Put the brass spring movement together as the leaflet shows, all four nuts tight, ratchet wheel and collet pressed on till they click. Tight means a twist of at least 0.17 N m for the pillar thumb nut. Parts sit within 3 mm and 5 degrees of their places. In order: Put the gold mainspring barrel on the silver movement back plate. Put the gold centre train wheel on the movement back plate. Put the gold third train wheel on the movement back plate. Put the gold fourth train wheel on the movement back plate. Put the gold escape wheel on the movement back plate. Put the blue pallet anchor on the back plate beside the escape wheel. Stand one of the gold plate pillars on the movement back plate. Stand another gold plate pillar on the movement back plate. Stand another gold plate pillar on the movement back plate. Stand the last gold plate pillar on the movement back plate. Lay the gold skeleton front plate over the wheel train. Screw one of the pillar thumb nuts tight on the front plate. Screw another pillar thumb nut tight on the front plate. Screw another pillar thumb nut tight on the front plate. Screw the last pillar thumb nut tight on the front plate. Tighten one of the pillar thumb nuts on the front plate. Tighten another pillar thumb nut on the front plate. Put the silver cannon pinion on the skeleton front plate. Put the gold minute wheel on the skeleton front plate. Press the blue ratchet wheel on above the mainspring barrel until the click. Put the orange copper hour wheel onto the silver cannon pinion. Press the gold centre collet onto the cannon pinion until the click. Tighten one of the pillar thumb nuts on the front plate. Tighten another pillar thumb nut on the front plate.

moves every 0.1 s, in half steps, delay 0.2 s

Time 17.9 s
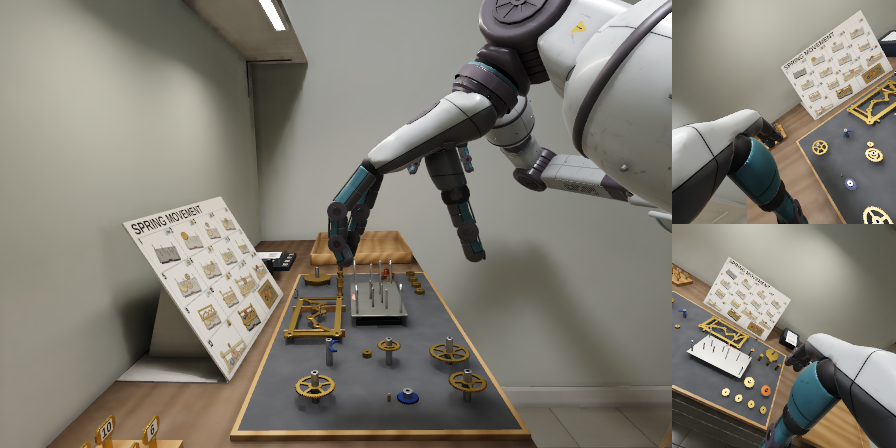C509 R566507517500600500401500511119t521486652i530630654m506630655e662513583 L517523362500600500599500490119t522514652i530370654m506370654e601531280

hold
Li499500500m500502500
Li497500500m500524498
Li494500500m500554482
Li493500499m502567454
Lm503549448
Lm502522462
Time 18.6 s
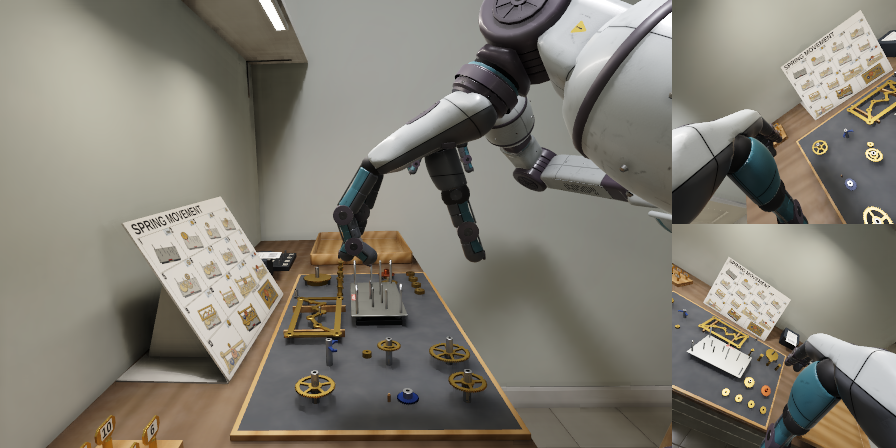C509 R566507517500600500401500511119t521486652i530630654m506630655e662513583 L517523362500600500599500490096t522514652i524372653m506424636e601531280

hold
Lm500502492
Lm500500494
Ri499500500m500498500
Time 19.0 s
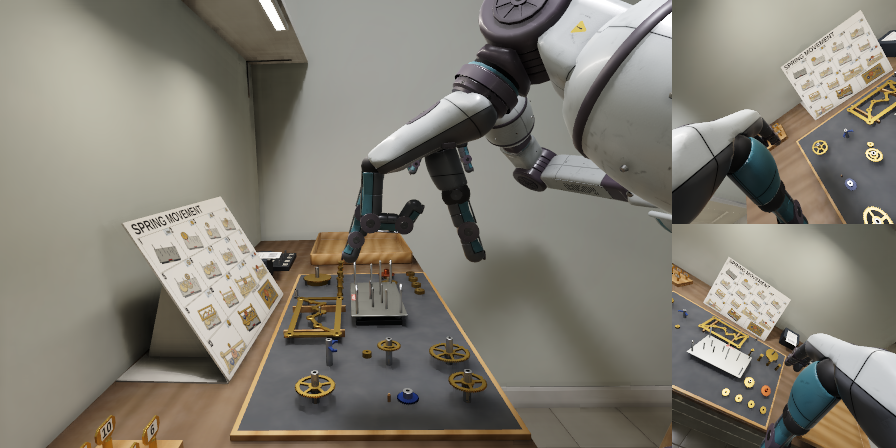C509 R566507517500600500401500511119t521486652i530630654m506630655e662513583 L517524362500600500599500490083t522514652i522374654m508446597e601531280

Ri497500500m500476498
Ri494500500m501446482
Ri493500499m502433454
Rm502451448
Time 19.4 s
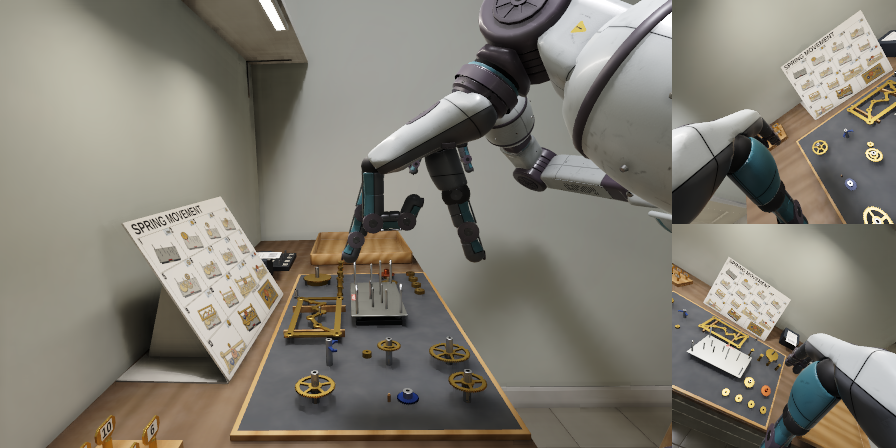C509 R566507517500600500401500511110t521486652i527630653m506604651e662513583 L517524362500600500599500490083t522514652i522374654m508445593e601531280

Rm502478462
hold
Rm501498492
Ri499499500m500500494 Li499501500
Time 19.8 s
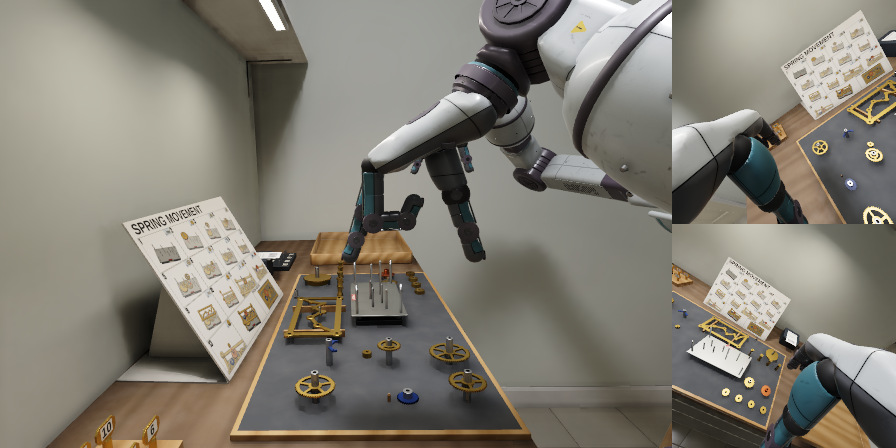C509 R566507517500600500401500511084t521486652i522626654m508555600e662513583 L517524362500600500599500490083t522514652i522374654m508445593e601531280

R500500500500498500500t500503501i499496500 L500500500500498500500t500497501i499504500
Rt500507501i500493500m500500498 Lt500493501i500507500
R500500500500498500500t500510501i500493499 L500500500500498500500t500490501i500507499
R500500500500498500500t500511501i500493499 L500500500500498500500t500489501i500507499
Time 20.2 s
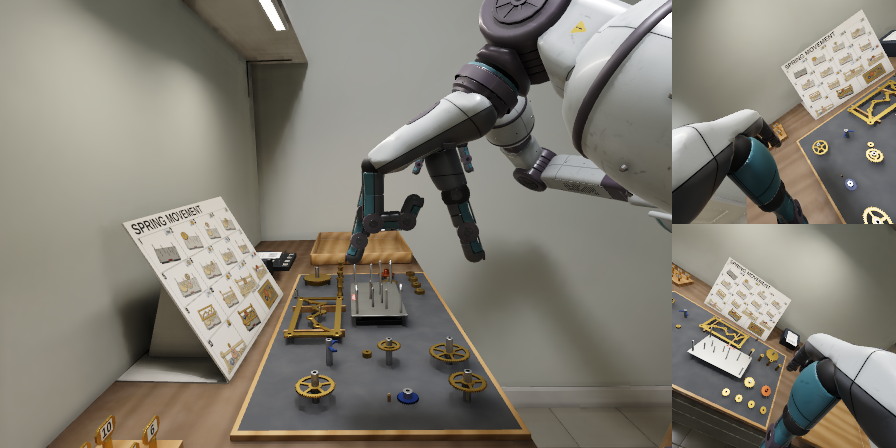C509 R566507517500600500401500510077t522489653i521619656m508555593e662513583 L517524362500600501600500491077t522511653i521381656m508445593e601531280

Rt500510500i500493499 Lt500490500i500507499
Rt500511500i500492500 Lt500489500i500508500
Rt500511500i500490496 Lt500489500i500510496
Rt500509499i501489491 Lt500491499i501511491
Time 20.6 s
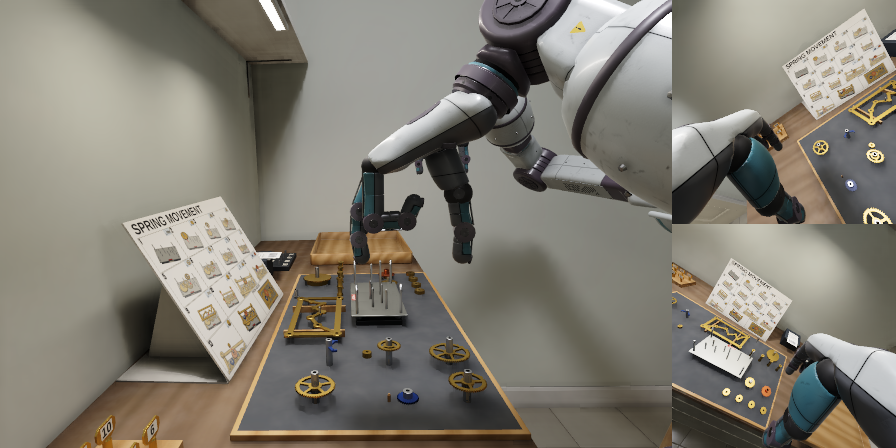C509 R566507517500600500400500509058t522503653i522609655m509554593e662513583 L517524362500600501600500491059t522497653i522391655m508445593e601531281

Rt500510493i502490485 Lt500490493i502510485
R500498500t502511486i503491484 L500498500t501489486i502509484
R500490500t502510483i502491489e494502497 L500488500t502490483i502509489e495504509
R502476500t502506487i502491496e487498496 L502474500t502494487i502509496e492504517
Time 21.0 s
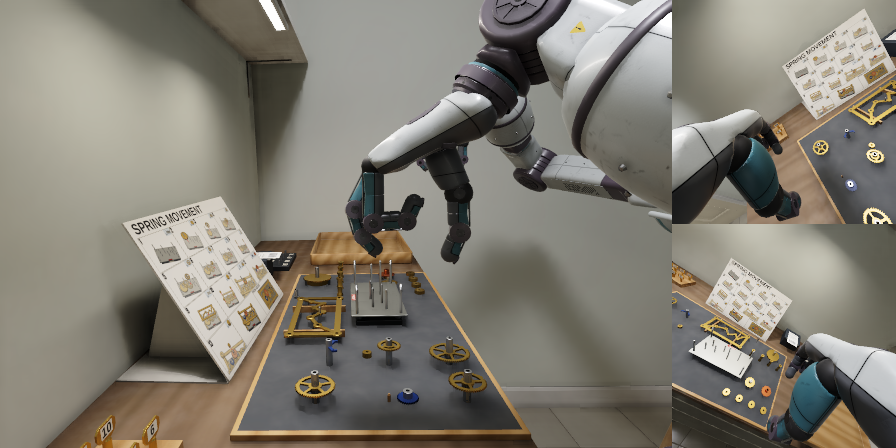C509 R566506517500600500400500509037t522517647i524594640m509554593e662513583 L517523362500600501600500491037t522483647i524406640m508445593e601531281

R502462500t500506492i500497499e487486494 L502462500t501494492i501503499e493492519
R502452500i500496500e487476492 L502454500i500504500e493482519
R502444500t500503499i500498500e482470490 L500444500i500502500e491474521
R500444500t500502500e485466492 L500444502t500498500e491470521
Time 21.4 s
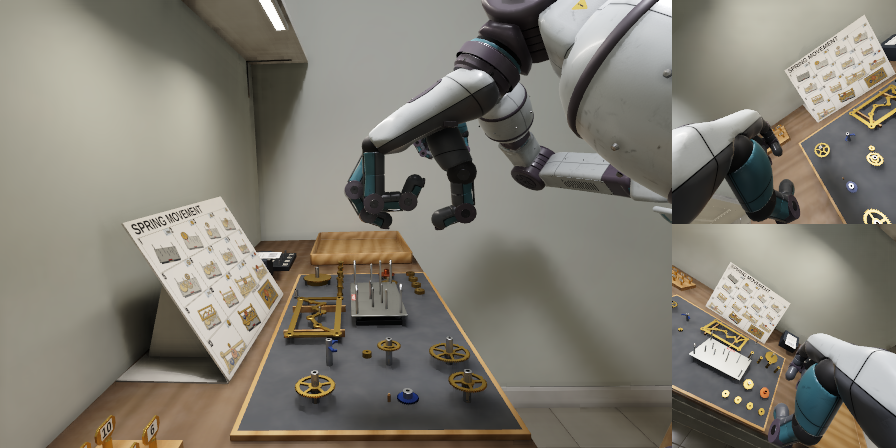C509 R566499517499600499400499509025t524526633i525587635m509554593e659511582 L517515362500600501600500491025t524474633i525413635m508445593e599529284

R498448500t500503500e489464493 L500448500t500497500i500501500e494468517
R500452500500500502500t500502500e493464493 L500452502498500502500t500495500e496468515
R500456500t501503499i501497499m500500499e497464494 L500456500t500498499i500503499e498468512
R500456500t501505498i501494498m500500496e495464495 L500456500500500500500t500496499i501506498m500500497e498468512
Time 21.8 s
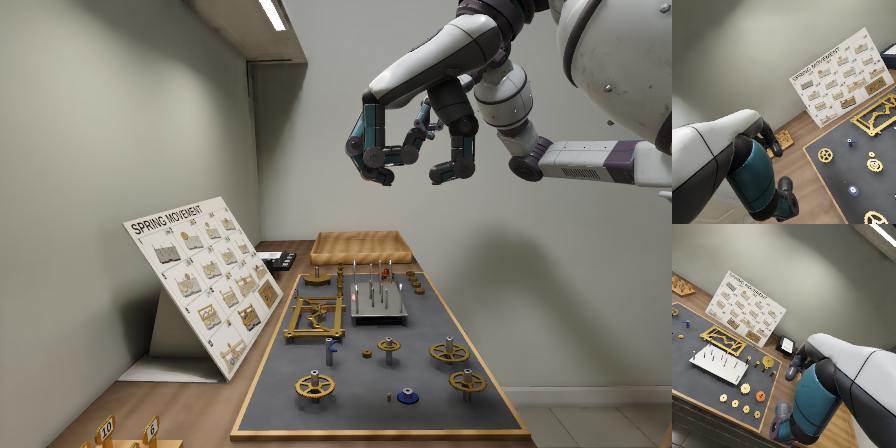C509 R566487517499600499400499509021t524529633i525585635m509554593e657503580 L517504362499600501600501491020t524471633i525415635m508445593e598522288

R500456500t500502500i500501500m500500501e493462495 L500454500t500499500i500500501m501500500e496466513
R500462498t500501500i500501500m500500501e495468495 L498464500i500500501e497472510
R500468498i499504501e497470496 L498468500t500500501i500497501m500500502e499474510
R498464500t500500501m500500501e497468496 L500464500i500498500e500474512
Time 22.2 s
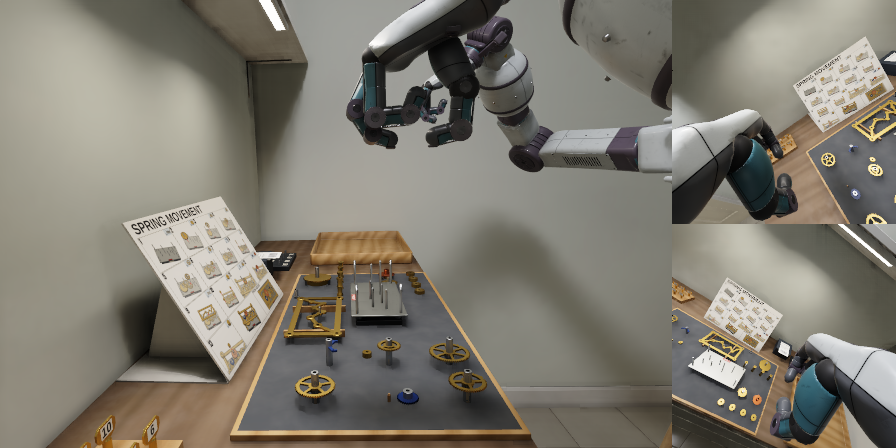C509 R566478517499600500400499509017t524532633i526583635m509554592e656495579 L517494362499600501600501491017t524468633i526417635m509445592e597516291

R500464502e497466496 L500464500e500474514
R500474500500500498500e504468497 L500474500e502478514
R498488500e504478497 L498490500e502492512
Re500496498 Le499504510
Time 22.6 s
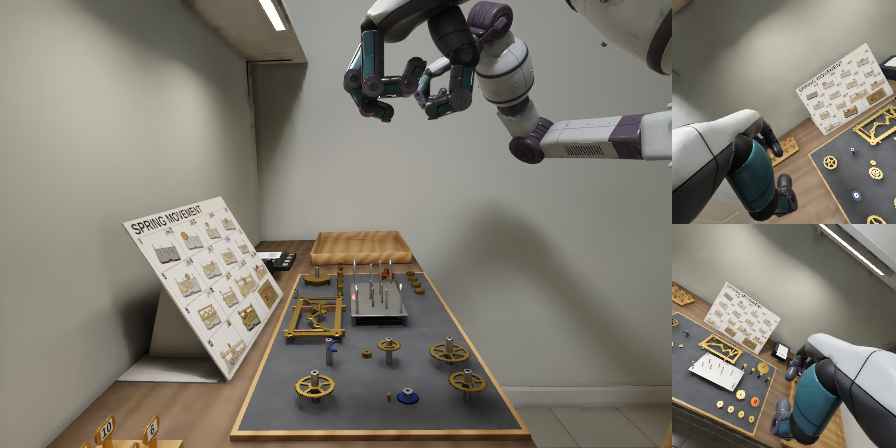C509 R566471517499600499400499509017t524532634i525585635m509554593e656489578 L517487362499600501600501491018t524468633i526415635m508445593e597510293

R498504500 L498506502500500498500
hold
L500496500
hold
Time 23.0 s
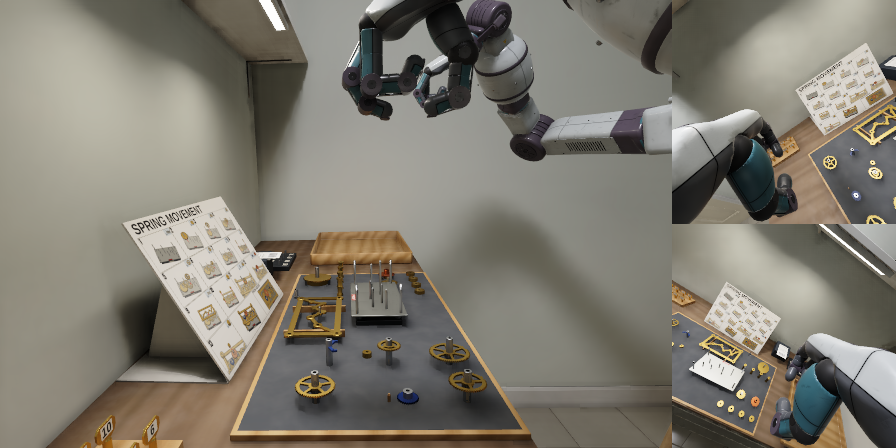C509 R565471517500600499400500509017t524532634i525585635m509554593e656488578 L517488362500600501600500491018t524468634i526415635m508445593e597511295

B500499500
B502495501
B506489503
B509482505
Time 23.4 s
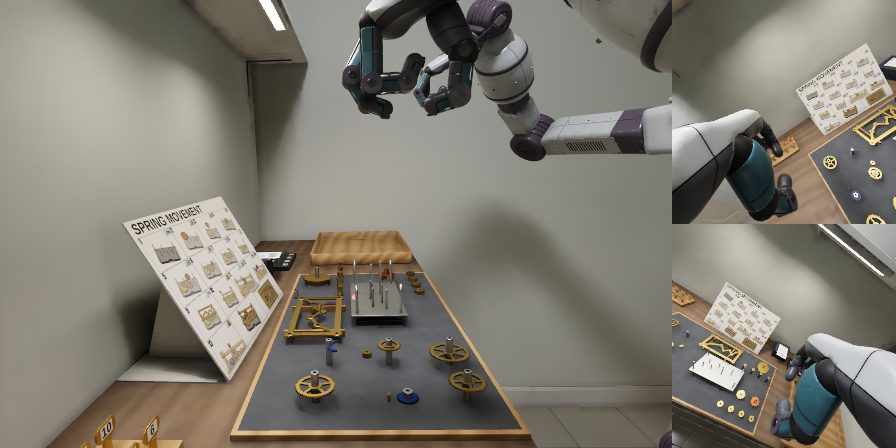C509 R566470517499600500400499509017t524532634i525585635m509554593e656488579 L517487362500600501600500492018t524468633i526415635m508445593e597511296

B511476506
R497502506 B513472507
B515469509
B517466509
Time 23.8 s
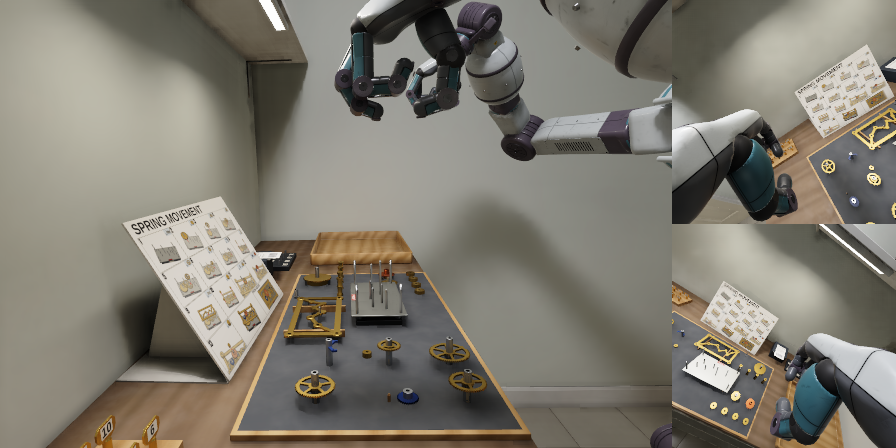C509 R560471525499600500400499507017t524532634i525585635m509554593e649488588 L514488369500600501600500493018t524468633i526415635m508445593e596511303

B517465509
B517465509
B516467509
B515469509
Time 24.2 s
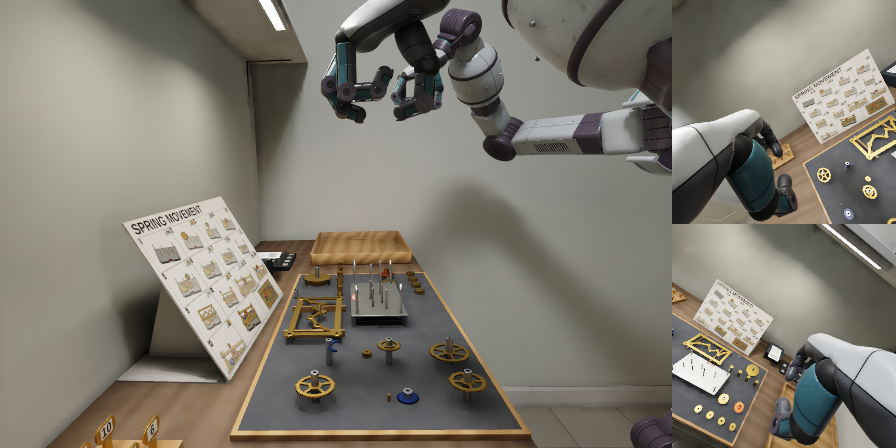C509 R551471536500600499400500504017t524532634i525585635m509554593e639488601 L509488379500600501600500496018t524468633i526415635m508445593e593511316

B513473508
B511478506
B508483504
B505489503
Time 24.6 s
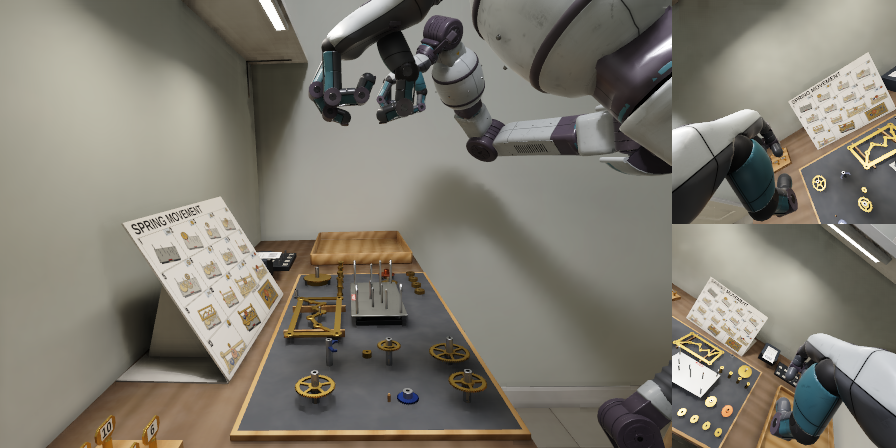C509 R544471545500600499400500502017t524532634i525585635m509554593e630488612 L506487387500600501600500498018t524468633i526415635m508445593e591511325

hold
hold
R503496494502500500500
hold
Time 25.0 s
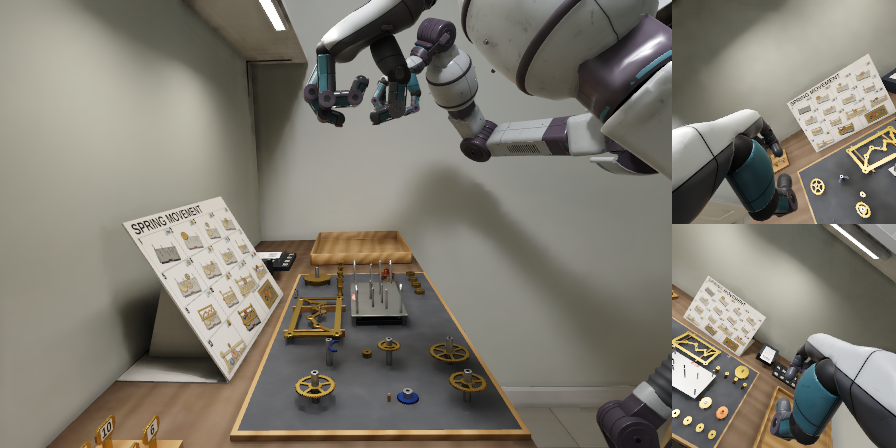C509 R542471547500600499400500502018t524532634i525585635m509554593e628488614 L505487389500600501600500499018t524468633i526415635m508445593e590511328

R498502502
hold
hold
hold
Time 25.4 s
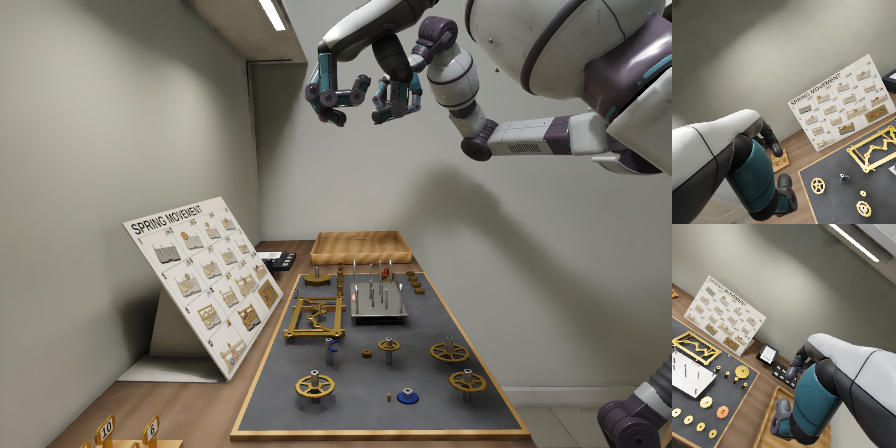C509 R542471546500600500400500502018t524532634i525585635m509554593e627488614 L505488389500600501600500499018t524468633i526415635m508445593e590511327

hold
hold
R498486500t500498499i500501500e502484502 L500486500e503476490
R496478499e500470500 L503476495e511462476
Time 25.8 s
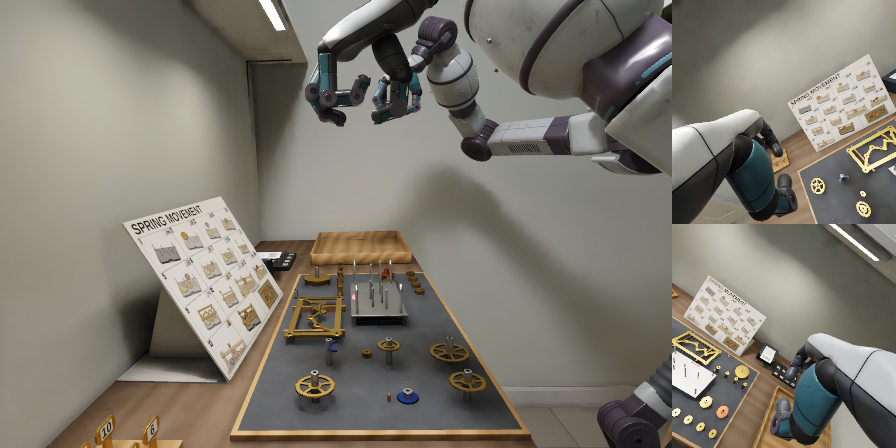C509 R542471546500600500400500502018t524532634i525585635m509554593e627488614 L505487388500600501600500499018t524468633i526415635m508445593e590511328

R481498491500504500500t500498500i500501500e491484495 L519486475500502500500e535458451
R461534483500510500500 L533512451e559480433
R448564477500512500500 L541538436502504500500
R444580476500512500500 L543562433502506500500
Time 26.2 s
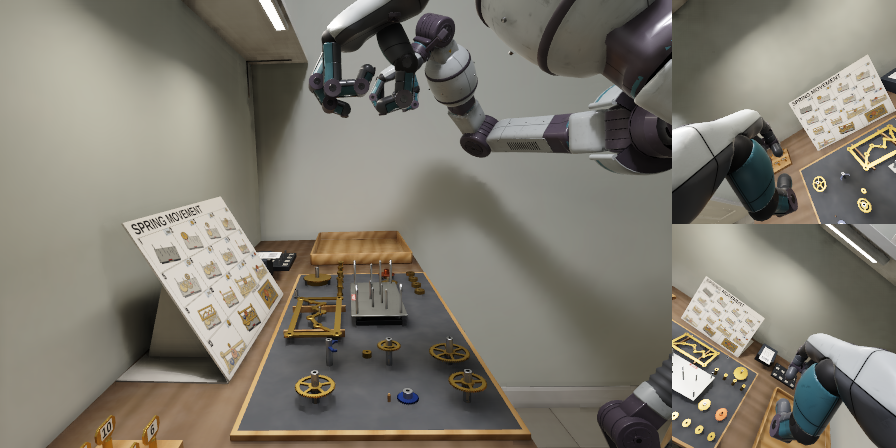C509 R538471545500600500400500505020t524530633i525586635m509554593e625485613 L509485384500600500600500498018t524468633i526415635m508445593e597504318

R444588478500510502500 L545568435
R447588481500510502500 L548566437500504500500
R451588483500512502500 L550564436500504500500
R451588479500512502500 L547566435500504498500
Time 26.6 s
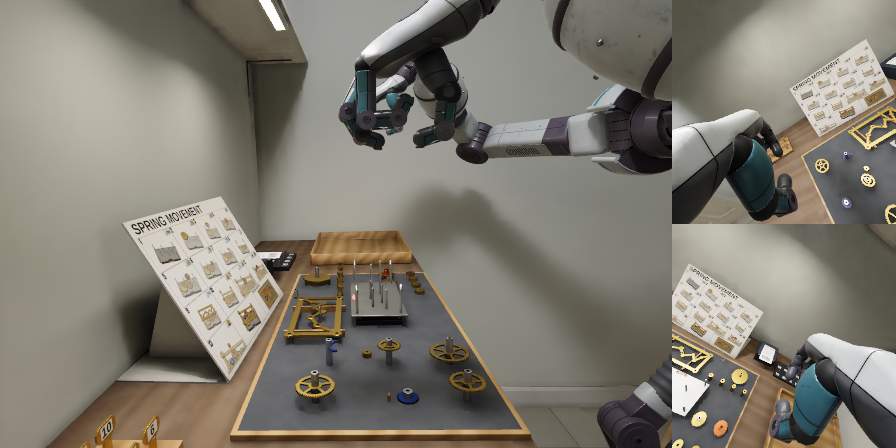C509 R526489540500600500401500513020t524530633i525586635m509554593e621492610 L518499369499600500600501495018t524468633i526415635m508445593e616510304

R448588477500510502500 L545568433500504498500
R447588479502510500500 L545568433502504498500
R447588479502512500500 L547566435502504500500e620452449
R447588479500512502500 L546566437500504500500e623434452
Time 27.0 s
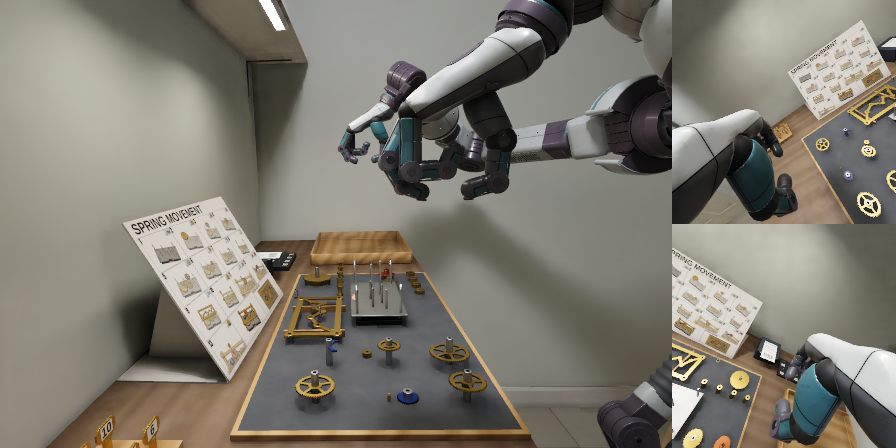C509 R515508535501600500402501521020t524530633i525586635m509554593e615500606 L528514355500600500600500492018t524468633i526415635m508445593e639508292

R449588479500510502500 L541568446500504500500e606426465
R449588481500510502500 L530568457
R447590481500512502500 L517556475502502500500
R447590479500512502500 L505540489
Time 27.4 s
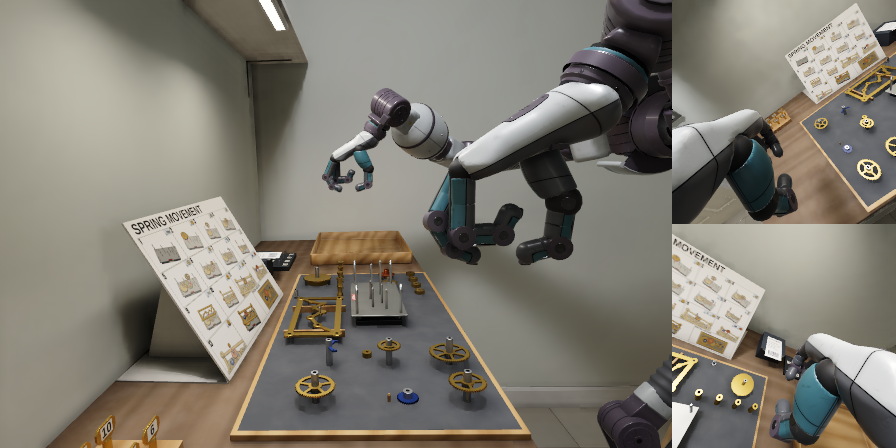C509 R504527531501600500404501529020t524530633i525586635m509554593e609508600 L537529344500600499599500489018t524468633i526415635m508445593e661494285

R447588479500512502500 L500522498
R447588479500512502500 L500508500
R447588479500510502500
R451588479502510502500
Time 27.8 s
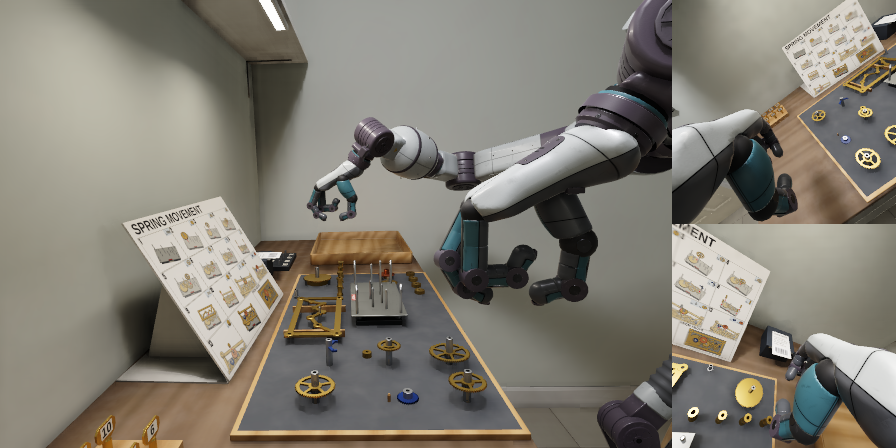C509 R493544527501600499407501537020t524530633i525586635m509554593e604514594 L538534342500600500599500488018t524468633i526415635m508445593e664491284

R461588483502508502500
R472584488500506502500
R485566496
R496540501
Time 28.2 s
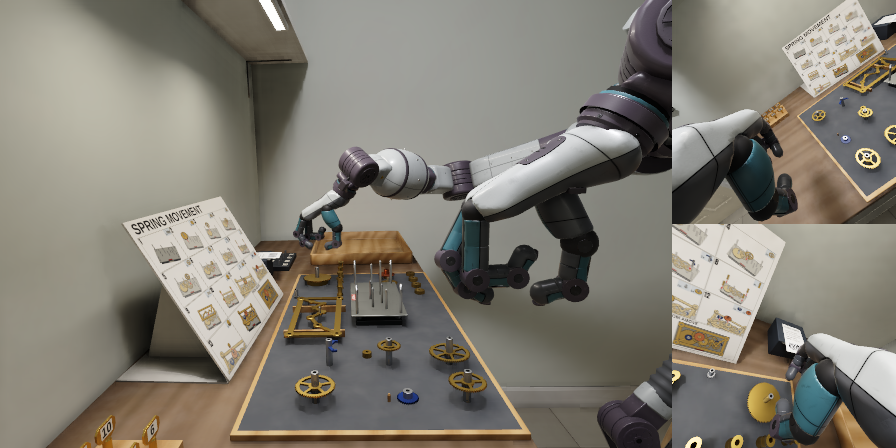C509 R483566523501600500410501544020t524530633i525586635m509554593e598523583 L538534342500600500599500488018t524468633i526415635m508445593e664491284

R500516502
hold
hold
hold
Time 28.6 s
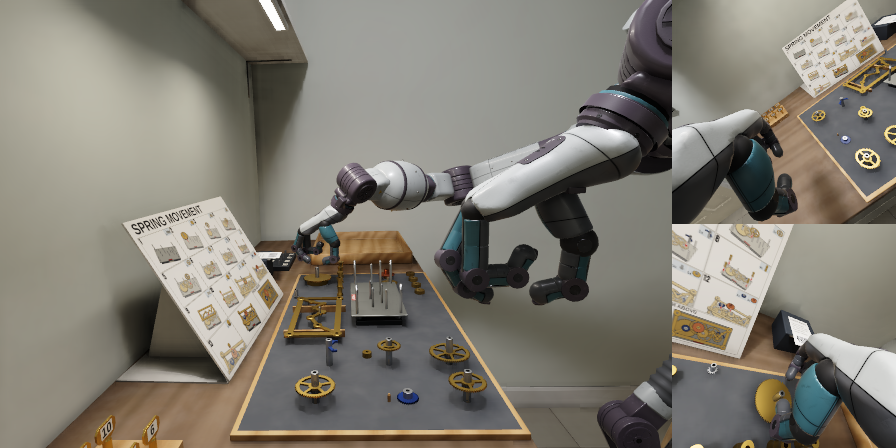C509 R483571523500600500410500544020t524530633i525586635m509554593e598525583 L538534342500600500599500488018t524468633i526415635m508445593e664491284

hold
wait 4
R500506502t500504500i500497500
R501512504t500505500i501495500
R501520504
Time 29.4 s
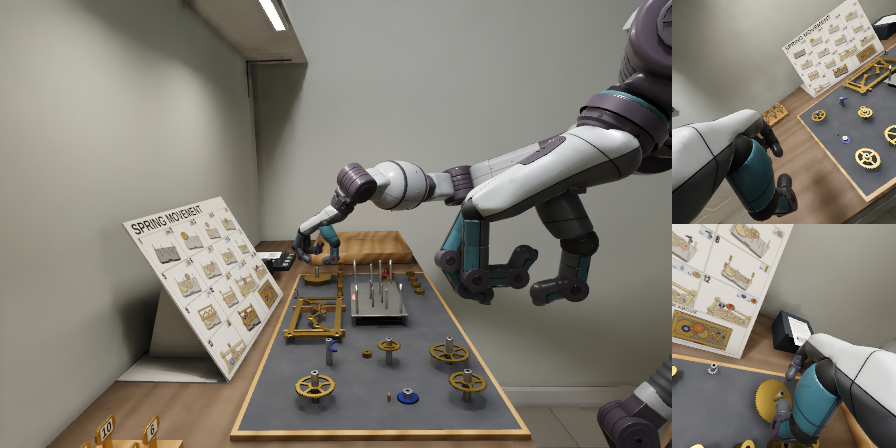C509 R482571523500600500410500544019t524530633i525586635m509554593e599525583 L538534342500600500599500488018t524468633i526415635m508445593e664490284

R500524502t500503500i501495500
R500524500i500496501
R500520500i500496501
R500514500t499502500i500495500
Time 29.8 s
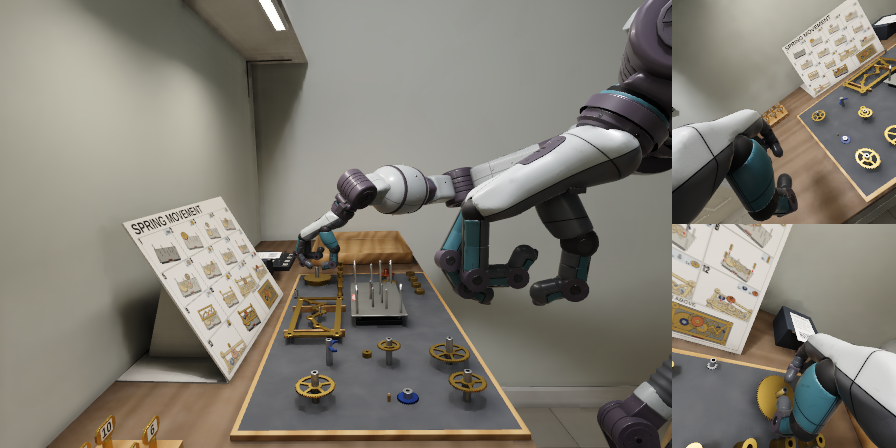C509 R483575523500600500410500544012t524535633i526580635m509554593e599527583 L538534342500600500599500488018t524468633i526415635m508445593e664491284

R500510500t500503500i501494500
Rt500504500i501494500
R500502500t500504500i501495500
Rt500504500i501495500
